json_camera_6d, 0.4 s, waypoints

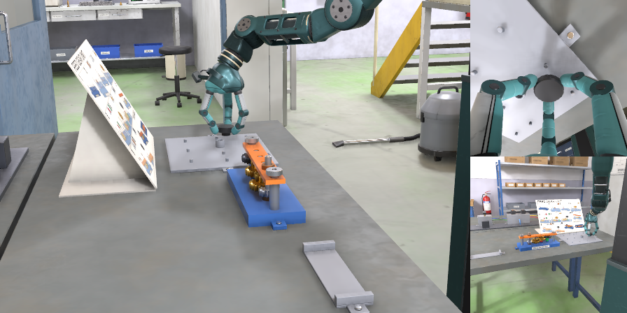R -23 -73 1639, 2 96 28, 92 -12 36, 38, tips 0 -27 152, 24 14 152, -23 14 152. Camera 429, -2 -96 -28
{"arm": {"position": [-0.023, -0.073, 1.639], "rotation": [-0.382, -0.250, 0.890, 0.924, -0.120, 0.363], "gripper": 0.038, "thumb": [0.000, -0.027, 0.152], "index": [0.024, 0.014, 0.152], "middle": [-0.023, 0.014, 0.152]}}

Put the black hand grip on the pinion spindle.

{"arm": {"position": [0.000, -0.104, 1.491], "rotation": [-0.500, -0.473, 0.726, 0.798, 0.073, 0.598], "gripper": 0.024, "thumb": [0.000, -0.015, 0.147], "index": [0.009, 0.005, 0.145], "middle": [-0.008, 0.005, 0.145]}}
